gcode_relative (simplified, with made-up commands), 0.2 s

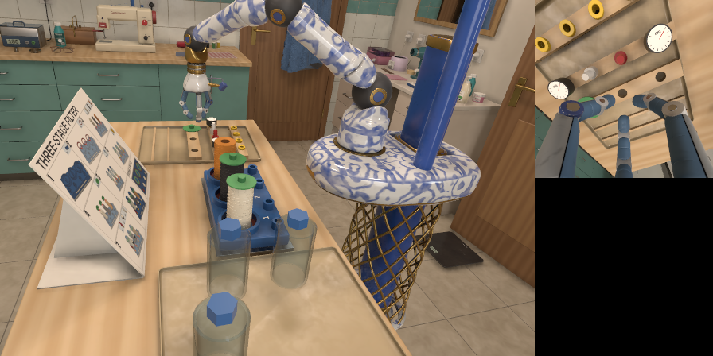R 523 -295 114, -1 0 -100, 85 53 -1, 30, tips 0 -23 146, 19 12 146, -20 12 146. Base. Camera 649 897 552, -28 -83 -49, -96 27 9

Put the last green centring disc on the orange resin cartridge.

G91 G1 X4.7 Y-51.3 Z-15.7 A0.0 B0.0 C0.0 S29.8
